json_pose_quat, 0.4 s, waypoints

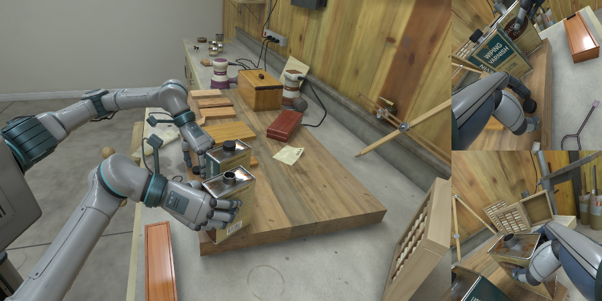R 590 178 170, 50 72 -48, 82 -57 1, 49, tips 17 11 123, 20 76 123, 3 75 123, -13 74 119, -28 73 108. L 455 365 82, -1 0 -100, -88 47 1, 50, tips 15 -15 122, 24 -80 123, 6 -80 123, -8 -31 78, -18 -32 70. Camera 676 -215 557, -19 81 -55, 97 24 2
{"right": {"position": [0.590, 0.178, 0.170], "rotation": [0.233, -0.760, -0.402, -0.455], "gripper": 0.049, "thumb": [0.017, 0.011, 0.123], "index": [0.020, 0.076, 0.123], "middle": [0.003, 0.075, 0.123], "ring": [-0.013, 0.074, 0.119], "little": [-0.028, 0.073, 0.108]}, "left": {"position": [0.455, 0.365, 0.082], "rotation": [0.003, 0.513, -0.858, -0.001], "gripper": 0.050, "thumb": [0.015, -0.015, 0.122], "index": [0.024, -0.080, 0.123], "middle": [0.006, -0.080, 0.123], "ring": [-0.008, -0.031, 0.078], "little": [-0.018, -0.032, 0.070]}}

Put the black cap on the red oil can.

{"right": {"position": [0.590, 0.179, 0.169], "rotation": [0.234, -0.761, -0.401, -0.454], "gripper": 0.035, "thumb": [0.017, 0.054, 0.108], "index": [0.021, 0.047, 0.116], "middle": [0.004, 0.057, 0.118], "ring": [-0.012, 0.067, 0.118], "little": [-0.028, 0.068, 0.108]}, "left": {"position": [0.455, 0.365, 0.085], "gripper": 0.045, "thumb": [0.015, -0.019, 0.122], "index": [0.024, -0.076, 0.123], "middle": [0.006, -0.075, 0.123], "ring": [-0.009, -0.031, 0.078], "little": [-0.018, -0.032, 0.071]}}
